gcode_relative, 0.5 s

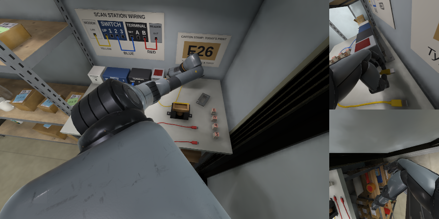R 227 -169 19, 23 94 -26, 33 -32 -89, 96, tips 17 -13 122, 29 106 123, 6 107 125, -18 107 121. L 529 590 48, 20 18 -96, 77 -64 4, 3, tips 17 -31 107, 25 -56 109, 6 -45 64, -14 -43 57. Base. Head 56 56. Camera 90 59 655, 31 47 -83, 83 -56 0

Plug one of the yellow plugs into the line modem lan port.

T2 G91 G1 X-62.2 Y-72.3 Z39.3 A9.5 B-13.0 C2.6 S0.0
T2 M100 (thumb) 0.6 -6.2 -2.8
T2 M100 (index) 0.0 4.9 -2.8
